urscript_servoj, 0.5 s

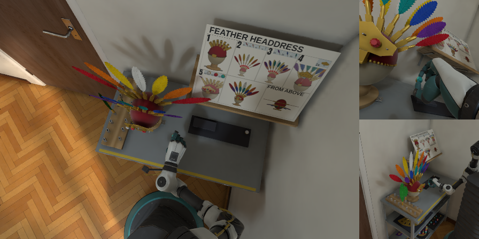R joints -29 18 87 -86 -71 136, 262 -478 134, 42 -70 -57, 6 -60 79, 6, tips 18 31 107, 18 61 108, 7 45 63, -10 43 56, -22 42 51. Torso joints 449. Base. Camera 115 -297 1171, 16 -23 -96, -80 -60 1
servoj([-0.5000, 0.3065, 1.5250, -1.4946, -1.2434, 2.3704])
rq_move(238)
set_thumb([0.018, 0.031, 0.107])
set_index([0.018, 0.061, 0.108])
set_middle([0.007, 0.045, 0.063])
set_ring([-0.010, 0.043, 0.056])
set_little([-0.022, 0.042, 0.051])
set_torso([0.449])
set_base([0.000, 0.000, 0.0000])

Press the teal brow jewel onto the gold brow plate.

servoj([-0.3719, 0.2358, 1.3747, -1.9104, -1.2966, 2.3144])
rq_move(255)
set_thumb([0.017, 0.035, 0.105])
set_index([0.019, 0.054, 0.105])
set_little([-0.022, 0.042, 0.052])
set_base([0.000, 0.000, -0.0002])
